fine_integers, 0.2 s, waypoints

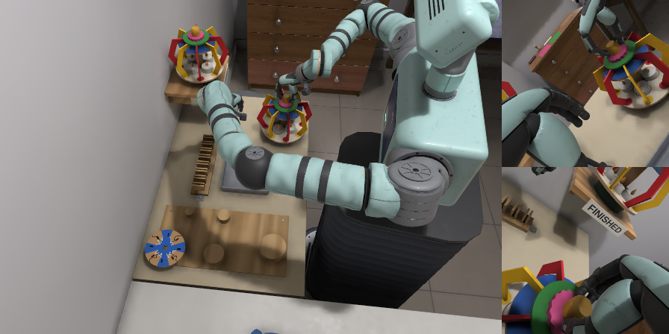R 371 -263 175, 0 0 -100, 95 -32 0, 25, tips 12 18 105, 18 56 105, 3 55 105. L 499 -103 211, -2 -3 -100, 5 100 -3, 61, tips 13 -3 105, 18 -76 105, 3 -76 105. Base. Camera 243 674 1082, 15 -56 -81, -97 -25 0
37098,-26259,17465,-25450,-18333,2,2493,1199,1812,10457,1762,5615,10544,299,5517,10550,49948,-10316,21054,-742,-31175,530,6063,1267,-273,10467,1766,-7562,10538,334,-7631,10547,0,0,0

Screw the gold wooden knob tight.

37072,-26269,17605,-21290,-23033,10,3036,1198,1510,10458,1761,5825,10541,300,5810,10548,49904,-10338,21074,-741,-31181,524,6101,1274,-250,10463,1762,-7582,10537,339,-7608,10547,2,2,2
